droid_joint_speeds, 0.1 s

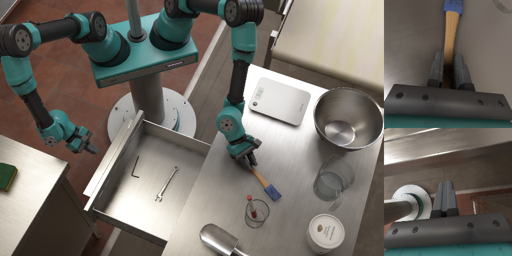R joints 26 33 119 73 27 33, 491 -320 114, 46 53 -71, 75 -66 0, 0. L joints 1 45 106 -133 35 -48, 779 224 203, 73 22 -65, 29 -96 0, 16. Camera 1382 -202 1774, -46 15 -88, 32 95 0

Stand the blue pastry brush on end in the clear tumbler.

[0.00, 0.00, 0.00, 0.00, 0.00, -0.01, 1.00, -0.06, -0.15, -0.01, 0.24, -0.13, -0.04, 1.00]
